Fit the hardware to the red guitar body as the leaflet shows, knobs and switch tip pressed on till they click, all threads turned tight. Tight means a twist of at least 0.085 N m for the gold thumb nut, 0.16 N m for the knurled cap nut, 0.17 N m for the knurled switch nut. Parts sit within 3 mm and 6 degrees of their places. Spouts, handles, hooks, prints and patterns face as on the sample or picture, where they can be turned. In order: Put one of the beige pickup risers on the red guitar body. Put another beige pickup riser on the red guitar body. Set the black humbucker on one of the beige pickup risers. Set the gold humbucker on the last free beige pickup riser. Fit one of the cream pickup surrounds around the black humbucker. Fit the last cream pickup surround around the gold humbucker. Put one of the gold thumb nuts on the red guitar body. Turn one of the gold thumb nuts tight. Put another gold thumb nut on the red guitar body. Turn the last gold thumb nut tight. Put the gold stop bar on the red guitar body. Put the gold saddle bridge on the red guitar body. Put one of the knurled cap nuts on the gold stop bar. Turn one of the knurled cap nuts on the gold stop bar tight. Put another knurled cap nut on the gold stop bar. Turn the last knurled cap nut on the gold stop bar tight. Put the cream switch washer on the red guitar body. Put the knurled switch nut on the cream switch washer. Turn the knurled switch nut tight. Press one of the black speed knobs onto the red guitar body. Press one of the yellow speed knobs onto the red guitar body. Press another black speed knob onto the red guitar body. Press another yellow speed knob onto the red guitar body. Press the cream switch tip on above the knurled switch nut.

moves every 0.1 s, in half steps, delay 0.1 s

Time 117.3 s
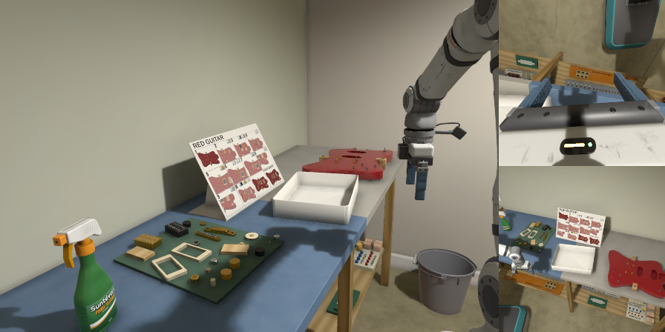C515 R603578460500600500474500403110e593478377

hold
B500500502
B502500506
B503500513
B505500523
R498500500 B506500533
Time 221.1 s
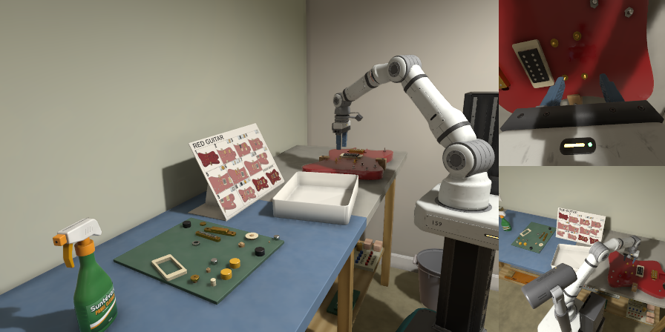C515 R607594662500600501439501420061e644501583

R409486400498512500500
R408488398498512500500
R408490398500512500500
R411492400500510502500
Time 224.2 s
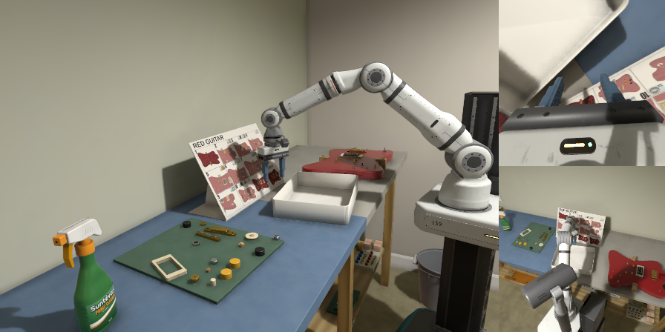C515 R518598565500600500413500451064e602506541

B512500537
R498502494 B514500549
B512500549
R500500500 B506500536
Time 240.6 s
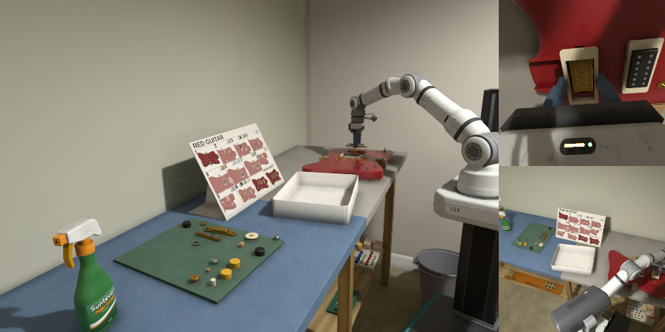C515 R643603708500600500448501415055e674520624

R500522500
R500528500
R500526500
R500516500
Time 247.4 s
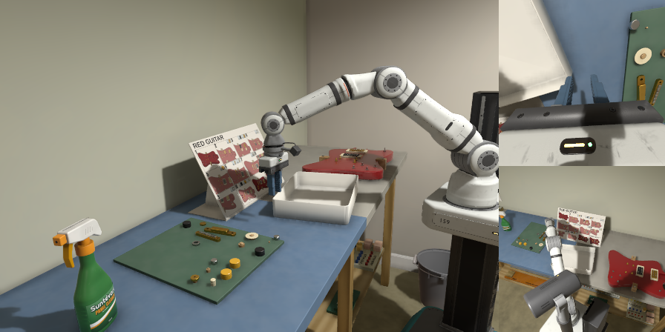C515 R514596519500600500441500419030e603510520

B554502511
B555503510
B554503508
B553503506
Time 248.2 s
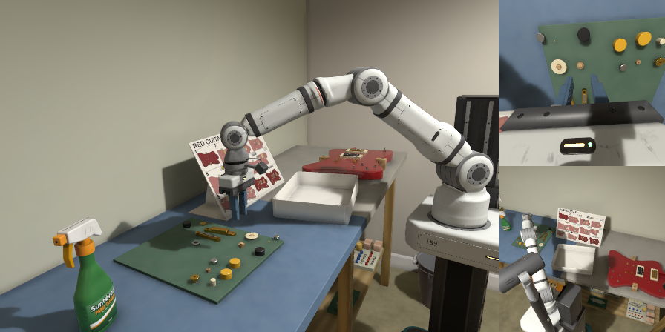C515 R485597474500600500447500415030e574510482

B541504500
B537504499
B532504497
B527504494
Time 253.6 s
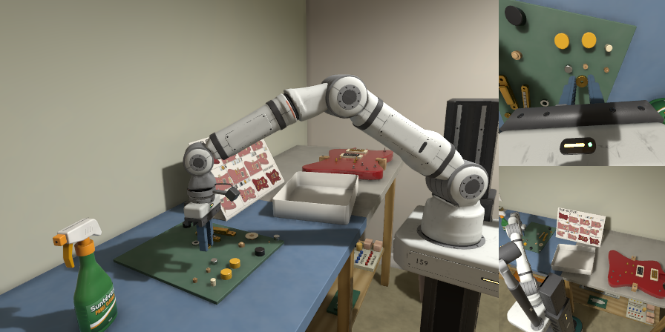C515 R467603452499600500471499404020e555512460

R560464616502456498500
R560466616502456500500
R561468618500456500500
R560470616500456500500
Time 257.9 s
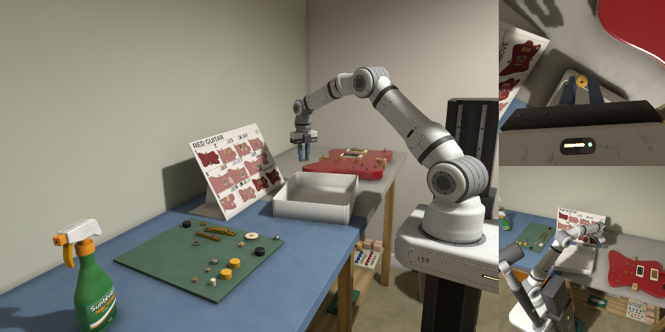C515 R557595618500600500597500525020e598510539

B462501486
R500500502 B457501484
B454502484
B451502484
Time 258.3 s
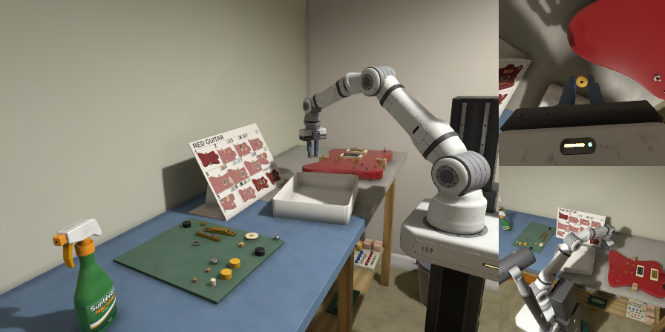C515 R570595633500600500597500522020e609510552

B450502485
B449503487
B451503490
B454503492
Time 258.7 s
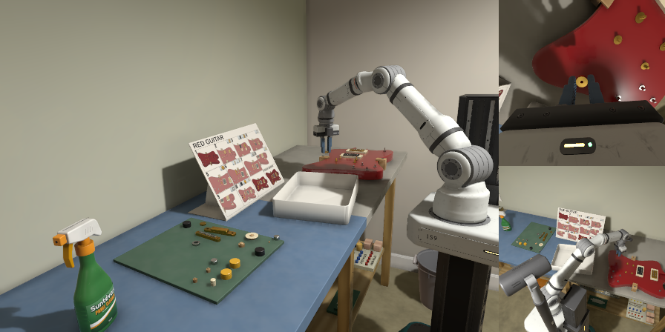C515 R590595653500600500598500518020e624510569

B458503496
B463504499
B469504502
B476504504
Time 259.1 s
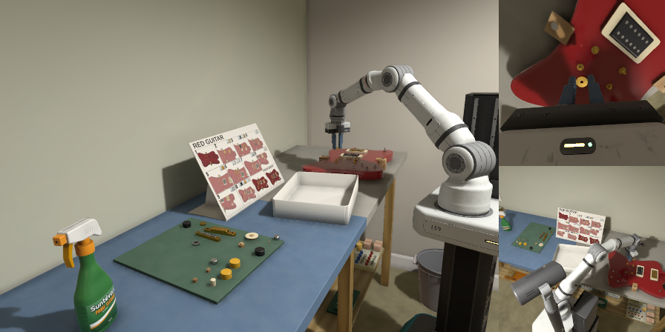C515 R607595668500600500599500514020e638510584

B483505507
B491505508
hold
hold
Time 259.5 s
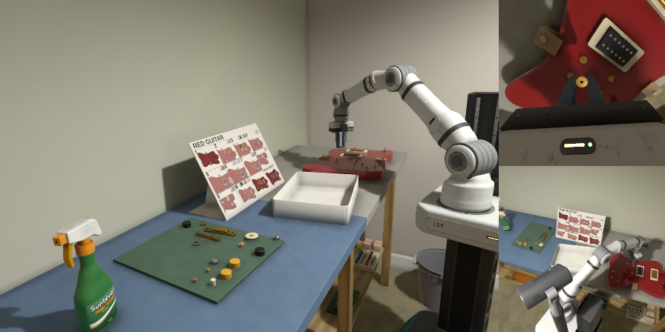C515 R611596672500600500599500514020e644510589

hold
hold
hold
hold
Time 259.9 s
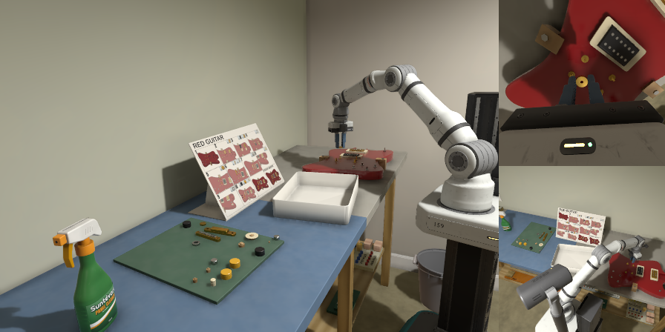C515 R610595672500600500599500514020e644510589

hold
hold
R503510512500498500500 B500500500
R508522524
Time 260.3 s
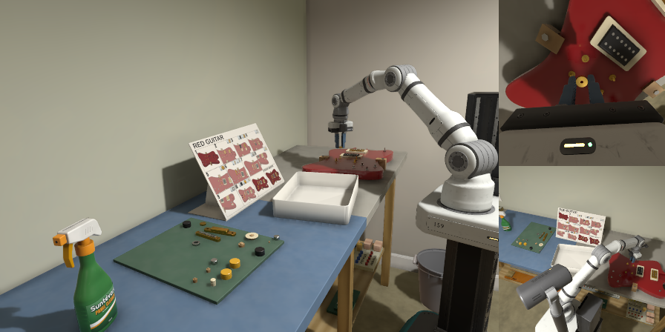C515 R610595672500600500599500515020e643510589

R508530529500496500500
R508528526
R505518516
hold
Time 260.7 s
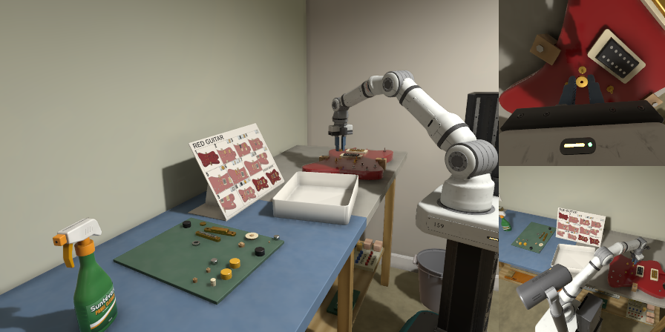C515 R611601677500600500599500517020e643516593

hold
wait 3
R500512500
R500524500
R500532500
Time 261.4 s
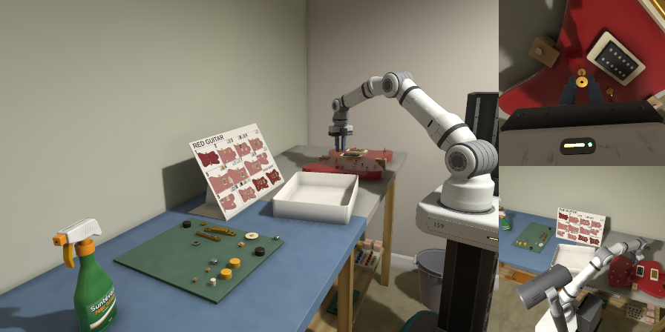C515 R612602677500600500599500517020e643517594

R498526500
hold
R500506498
R500500500
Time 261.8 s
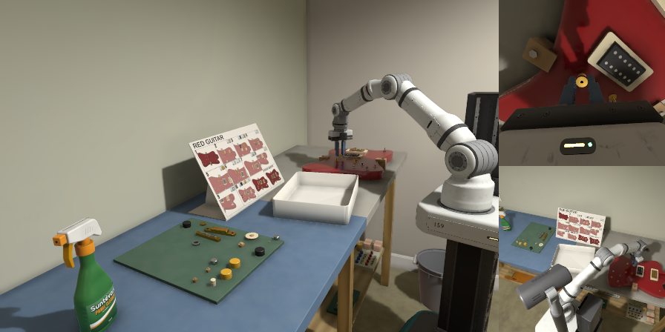C515 R611607677500600500599500517020e643518595

hold
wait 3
R502500500
hold
hold
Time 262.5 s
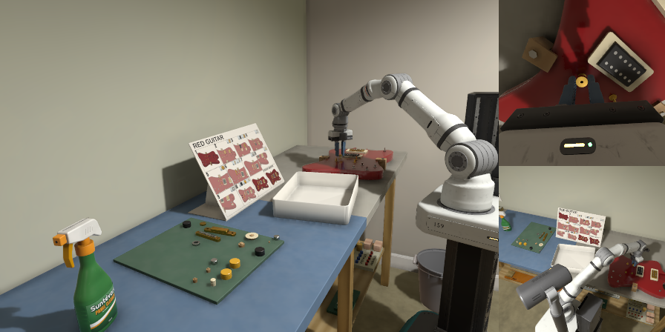C515 R611607677500600500599500517020e643518595

hold
R500508500
R500516500
R500516500
R500510500500506500500
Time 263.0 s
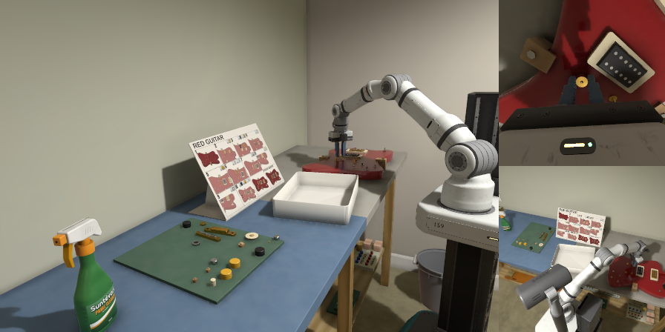C515 R612609677500600500599500517020e643519595

R502504500500546500500
R502500502500590500500
R502500500500614500500
R502502500500620500500
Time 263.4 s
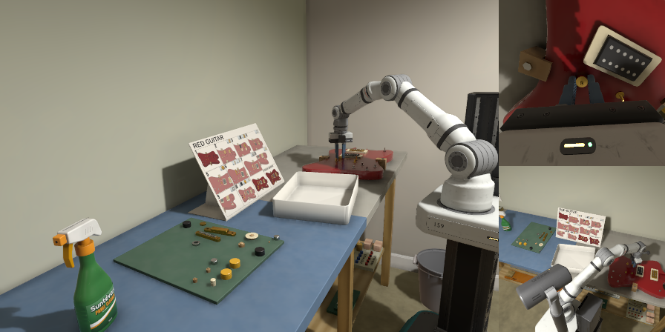C515 R611610677500600500599500486020e643519596

R502500500500620500500
R502500500500620500500
R502500500500620500500
R502502500500620500500
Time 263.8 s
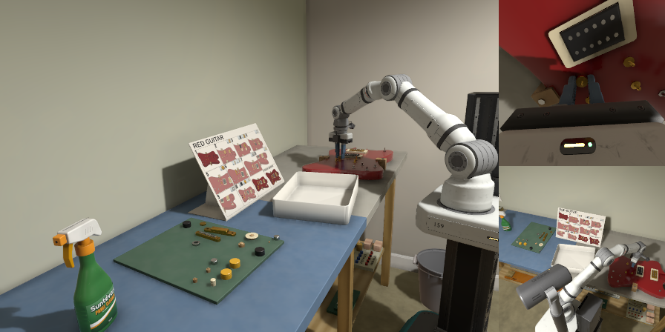C515 R612610677500600500556500417020e643519595

R502500500500618500500
R502500500500618500500
R502500500500620500500
R502502500500620500500
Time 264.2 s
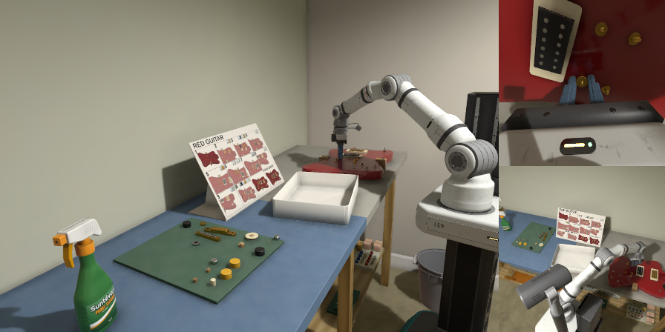C515 R612610677500600500476500403020e643519595

R502502500500620500500
R502500500500620498500
R502500500500620498500
R502500500500618500500
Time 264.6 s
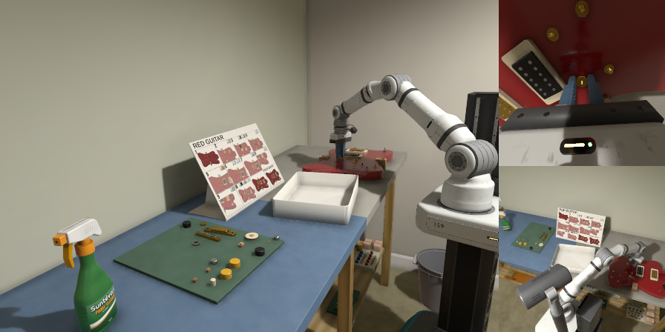C515 R612610677500600500412500453020e643519595

R502500500500618500500
R502500500500620500500
R502500500500620500500
R502500500500620500500
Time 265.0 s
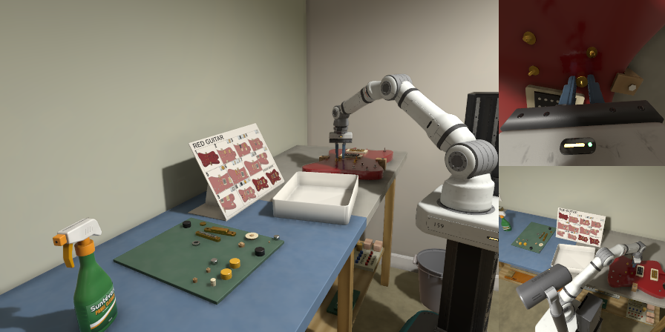C515 R611610677500600500406500534020e643519595

R502500500500620500500
R502500500500620500500
R502500502500620500500
R502500502500618500500
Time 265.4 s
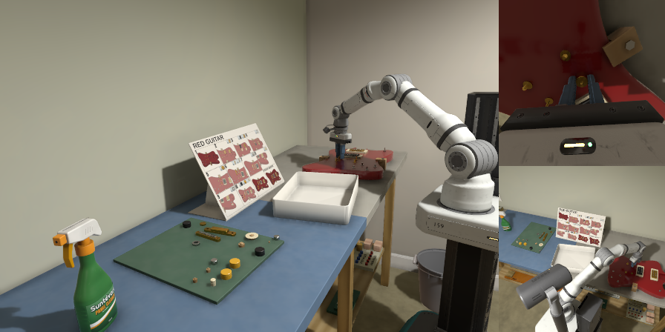C515 R611610677500600500463500593020e643519595

R502500502500618500500
R502500502500620500500
R502500502500620500500
R502500502500612500500
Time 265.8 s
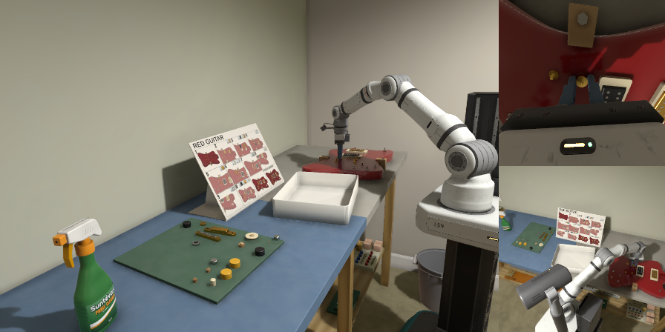C515 R611610677500600500544500590020e643519595

R502500502500572500500
R502500502500530500500
hold
hold
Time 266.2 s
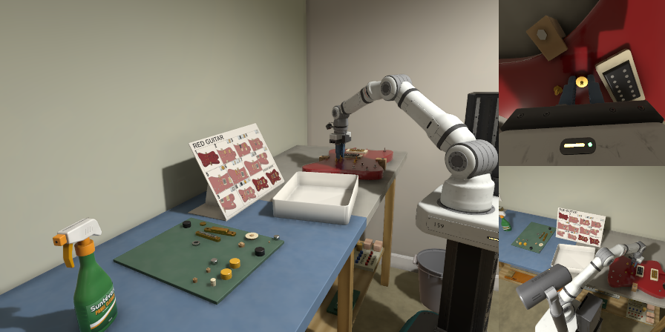C515 R611610677500600500584500554020e643519596

R500500500500500500500
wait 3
R500500500500500500510
R500500500500500500505
hold
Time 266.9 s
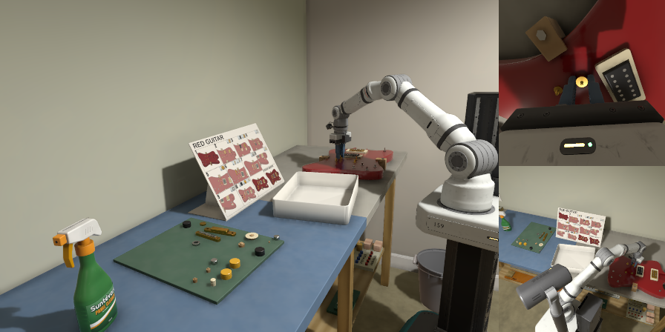C515 R611610677500600500584500554020e643519596

hold
R500500500500496500500
R500500500500460500500
R502500500500416500500
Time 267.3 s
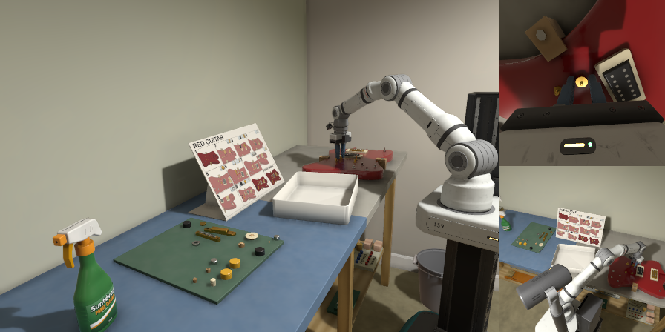C515 R611610677500600500584500555025e643519596

R502498500500390500500
R500498500500382500500
R498500500500380500500
R500500498500380500500
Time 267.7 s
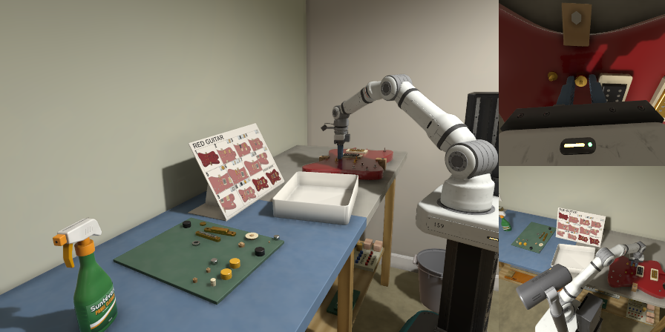C515 R612610677500600500531500595025e643519596

R500500498500380500500
R500498500500380500500
R500500500500382500500
R500500500500382500500
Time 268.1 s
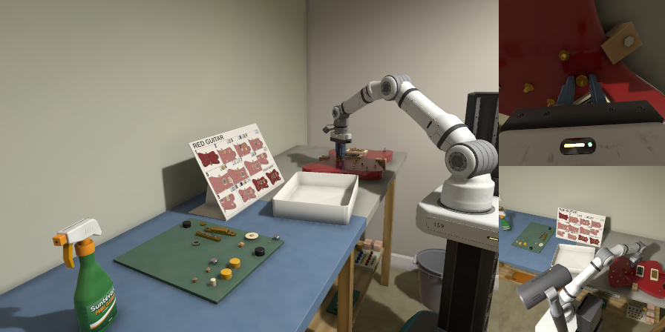C515 R612610677500600500449500586025e643519595

R500500498500380500500
R500500500500380500500
R500500500500380500500
R502500500500382500500
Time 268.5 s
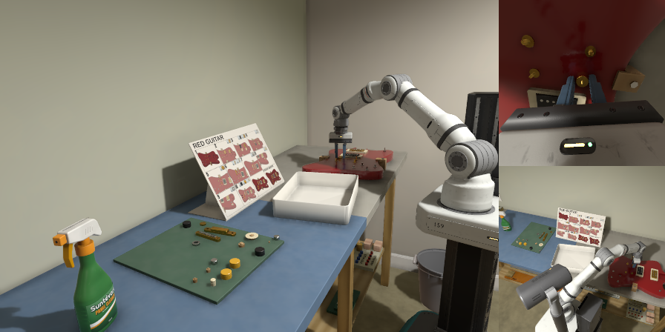C515 R612610677500600500402500520025e643519595

R500500500500382500500
R500500500500380500500
R500500500500380500500
R500498500500380500500
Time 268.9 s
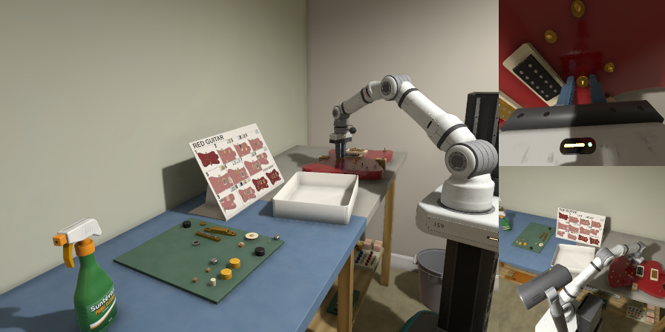C515 R612611677500600500419500441025e643519596

R500498500500380500500
R500500500500380500500
R500500500500382500500
R500500500502382500500
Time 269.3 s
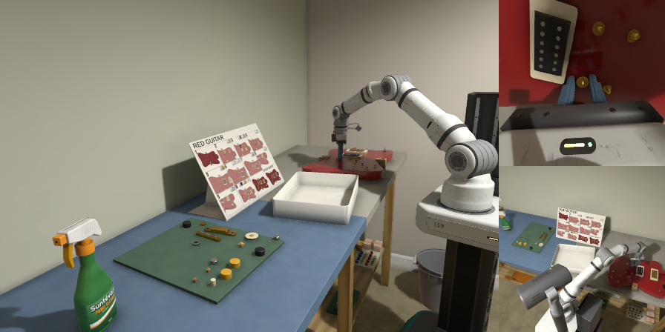C515 R612610677500600500491499400025e643519596

R500500500502380500500
R500498498500380500500
R500498500500380500500
R500500500500380500500
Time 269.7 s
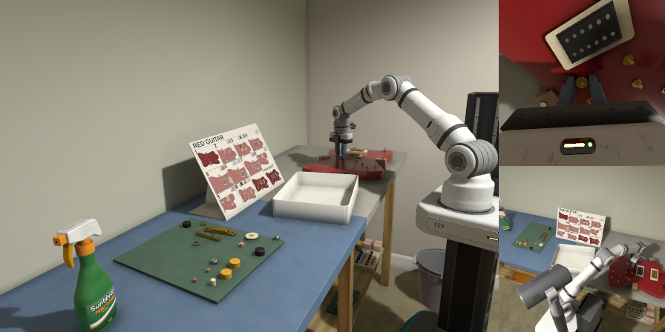C515 R612610677500600500568500427025e643519596

R500500500500380500500
R498500500500384500500
R498500500500420500500
R500500498500464500490
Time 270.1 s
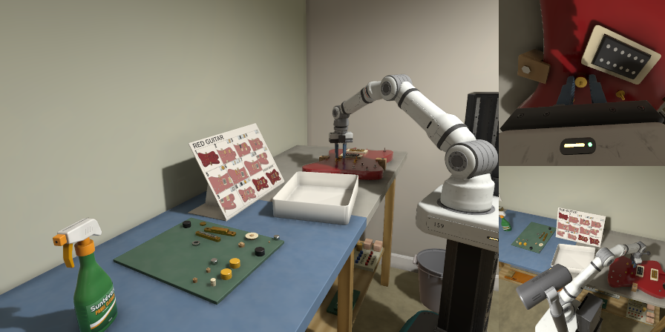C515 R612610677500600500600500501025e643519596

hold
hold
hold
R502498502500504500500
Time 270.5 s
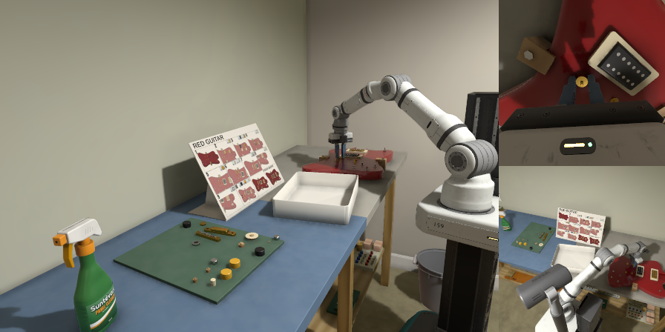C515 R611611677500600500599500517020e643519596

R502498502500538500494
R502498502502582500500
R502498502502612500500
R502498502500620500500
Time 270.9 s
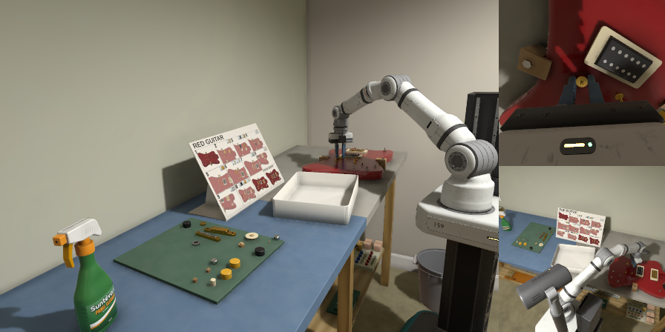C515 R611611677500600500600500491020e643519596

R502498502500622500500
R502498502500622500500
R502498502500622500500
R502498502500622500500
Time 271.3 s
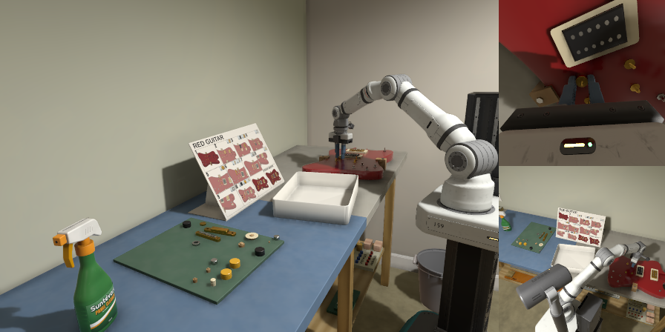C515 R611611677500600500560500420020e643519596

R502498500500622500500
R502498500500622500500
R502498500500620500500
R502498500500620500500
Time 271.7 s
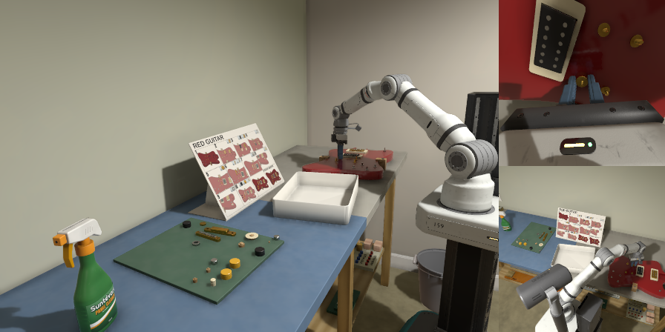C515 R611611677500600500480500402020e643519595

R502498500500622500500
R502498500500622500500
R502498500498622500500
R502498500498622500500
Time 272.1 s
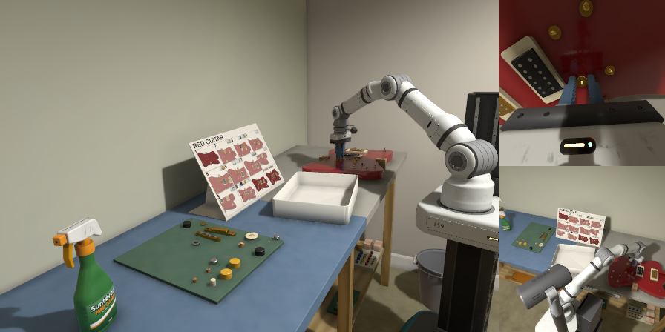C515 R611611677500600500414500449020e643519595

R502498500500622500500
R502498500500620500500
R502498500500620500500
R502498500500620500500
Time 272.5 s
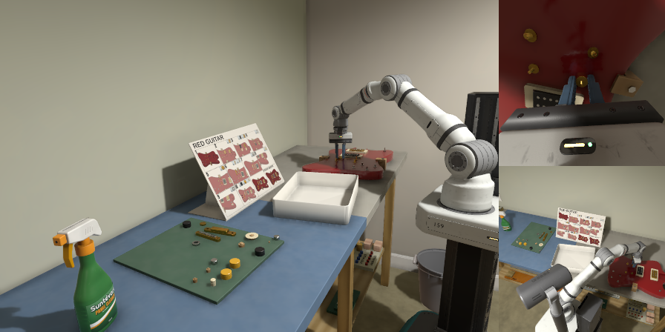C515 R611611677500600500405500530020e643519596

R502498500500620500500
R502498500500620500500
R502498500502620500500
R502498500502620500500
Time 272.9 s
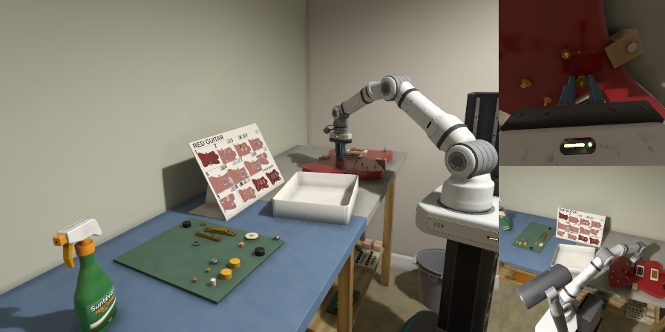C515 R611611677500600499459501591020e643519596

R502498500502620500500
R502498500500620500500
R502498502500620500500
R502498502500618500500
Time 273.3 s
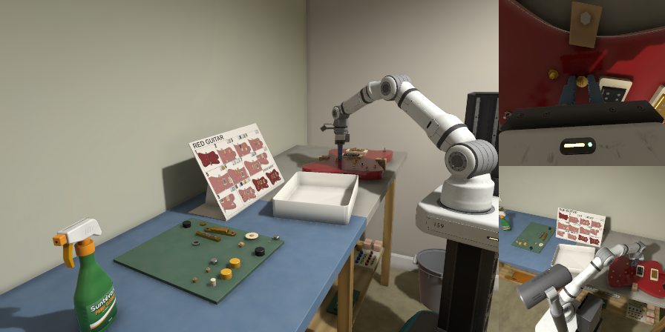C515 R611611677500600500541500591020e643519596

R502498502502582500500
R502498502502538500500
hold
hold
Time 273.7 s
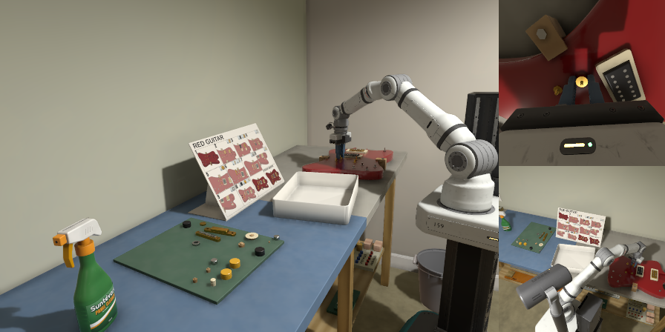C515 R611611677499600500584500554020e643519595

R502498502500498498510
R502498502500498498505
hold
R500500500502500500500
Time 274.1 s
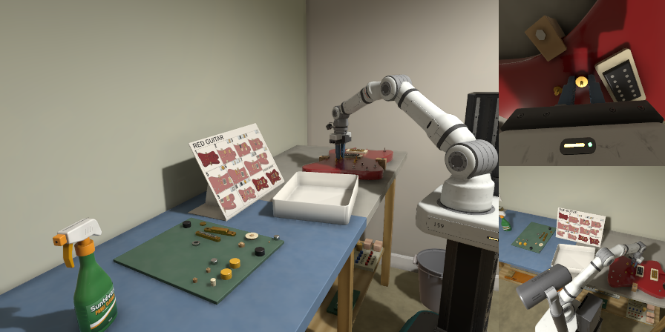C515 R612611677500600499584500554026e643519596

R500500498502498500500
R500500498500462500500
R500498500500416500500
R500500500500388500500
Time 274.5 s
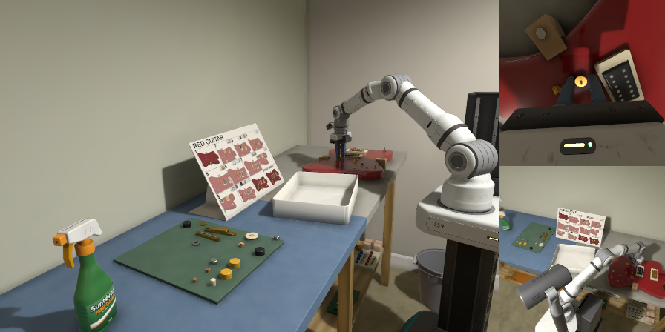C515 R612610677500600500579500561025e643519595

R500498500500382500500
R500500500500382500500
R500500500500380500500
R500500500500380500500
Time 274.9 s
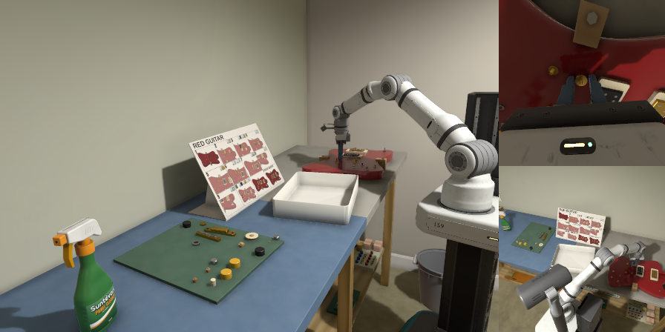C515 R612610677500600500511500599025e643519595

R500498500500380500500
R500500500500382500500
R500500500500380500500
R500500498500380500500
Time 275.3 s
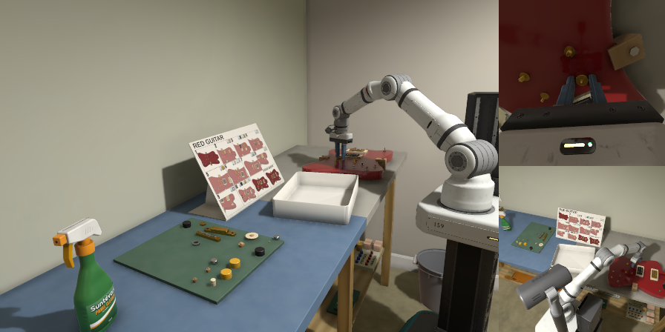C515 R612610677500600500433500574025e643519595

R500500500500380500500
R500500500500382500500
R500500500500382500500
R500498500500380500500
